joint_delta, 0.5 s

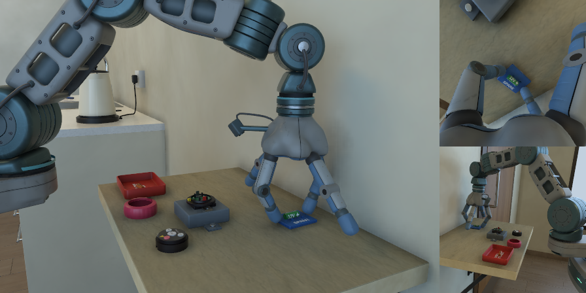R joints -6 46 35 79 0 66 -31, 576 -275 23, 0 0 -100, 99 -16 0, 50, tips 0 -32 158, 124 0 138, 0 37 158, -124 0 138. Torso joints 541. Base. Camera 127 -651 250, 60 77 -21, 79 -62 0

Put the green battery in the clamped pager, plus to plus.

R502495504493500503504490t500504499i499500502m500491498r501500501 B500500500
